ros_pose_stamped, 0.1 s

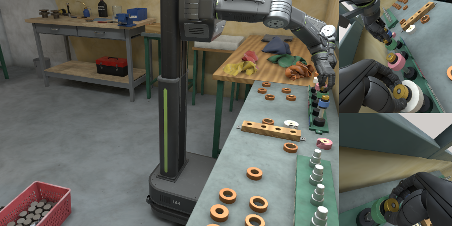R 609 -55 139, 0 0 -100, 54 -84 0, 18, tips 12 23 104, 20 55 105, 5 54 105, -9 36 47, -18 35 43. L 611 149 139, -1 2 -100, -17 99 2, 19, tips 13 -23 104, 20 -56 106, 5 -53 105, -9 -35 48, -18 -35 43. Base. Camera 443 -1351 563, -35 83 -43, 92 39 0
right_pose: {position: {x: 0.6094, y: -0.0546, z: 0.1387}, orientation: {x: 0.959, y: 0.283, z: -0.001, w: 0.001}}
right_gripper: {position: 0.0183}
right_thumb: {thumb_x: 0.0122, thumb_y: 0.0235, thumb_z: 0.1041}
right_index: {index_x: 0.0202, index_y: 0.0545, index_z: 0.1049}
right_middle: {middle_x: 0.0048, middle_y: 0.0543, middle_z: 0.1047}
right_ring: {ring_x: -0.0087, ring_y: 0.0357, ring_z: 0.0472}
right_little: {little_x: -0.0183, little_y: 0.0349, little_z: 0.0431}
left_pose: {position: {x: 0.6114, y: 0.1495, z: 0.1390}, orientation: {x: 0.086, y: -0.996, z: -0.008, w: 0.004}}
left_gripper: {position: 0.0190}
left_thumb: {thumb_x: 0.0126, thumb_y: -0.0232, thumb_z: 0.1043}
left_index: {index_x: 0.0199, index_y: -0.0564, index_z: 0.1058}
left_middle: {middle_x: 0.0048, middle_y: -0.0532, middle_z: 0.1053}
left_ring: {ring_x: -0.0089, ring_y: -0.0353, ring_z: 0.0481}
left_little: {little_x: -0.0181, little_y: -0.0349, little_z: 0.0435}
base: {forward: 0.0000, left: 0.0000, turn_left: 0.000}

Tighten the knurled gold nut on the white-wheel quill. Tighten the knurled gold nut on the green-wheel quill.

right_pose: {position: {x: 0.6096, y: -0.0518, z: 0.1406}, orientation: {x: 0.983, y: 0.185, z: 0.003, w: 0.001}}
right_gripper: {position: 0.0034}
right_thumb: {thumb_x: 0.0152, thumb_y: 0.0385, thumb_z: 0.1001}
right_index: {index_x: 0.0190, index_y: 0.0471, index_z: 0.1030}
right_middle: {middle_x: 0.0047, middle_y: 0.0471, middle_z: 0.1022}
right_ring: {ring_x: -0.0091, ring_y: 0.0360, ring_z: 0.0467}
right_little: {little_x: -0.0178, little_y: 0.0342, little_z: 0.0432}
left_pose: {position: {x: 0.6097, y: 0.1477, z: 0.1384}, orientation: {x: -0.019, y: -1.000, z: 0.002, w: 0.002}}
left_gripper: {position: 0.0041}
left_thumb: {thumb_x: 0.0126, thumb_y: -0.0281, thumb_z: 0.1033}
left_index: {index_x: 0.0191, index_y: -0.0508, index_z: 0.1046}
left_middle: {middle_x: 0.0049, middle_y: -0.0511, middle_z: 0.1049}
left_ring: {ring_x: -0.0090, ring_y: -0.0355, ring_z: 0.0480}
left_little: {little_x: -0.0176, little_y: -0.0343, little_z: 0.0430}
base: {forward: 0.0001, left: 0.0001, turn_left: 0.000}
